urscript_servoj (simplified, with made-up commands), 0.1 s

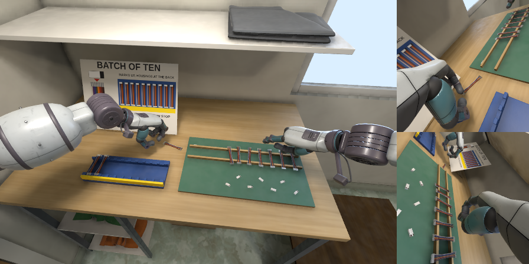R joints 122 77 -125 121 37 -19 18, 643 -323 93, 41 -10 -91, 57 80 18, 0, tips 44 96 117, 40 136 149, 7 50 80. L joints 81 55 -71 106 66 -48 10, 709 171 52, -2 -4 -100, -75 66 -2, 3, tips 24 -41 133, 27 -75 135, 9 -54 92. Torso joints 469. Base. Head 0 46. Camera 203 0 630, 70 0 -72, 0 -100 0
right: servoj([2.1322, 1.3481, -2.1850, 2.1156, 0.6433, -0.3344, 0.3194])
right: rq_move(255)
right: set_thumb([0.044, 0.096, 0.117])
right: set_index([0.040, 0.136, 0.149])
right: set_middle([0.007, 0.050, 0.080])
left: servoj([1.4105, 0.9512, -1.2470, 1.8433, 1.1520, -0.8429, 0.1690])
left: rq_move(249)
left: set_thumb([0.024, -0.041, 0.133])
left: set_index([0.027, -0.075, 0.135])
left: set_middle([0.009, -0.054, 0.092])
set_torso([0.469])
set_base([0.000, 0.000, 0.0000])
set_head([-0.0010, 0.7980])

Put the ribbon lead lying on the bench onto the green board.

left: servoj([1.3397, 0.8642, -1.2224, 1.8851, 0.7754, -0.9051, 0.5747])
left: set_thumb([0.024, -0.042, 0.133])
left: set_middle([0.008, -0.054, 0.093])
set_base([0.000, 0.000, 0.0004])
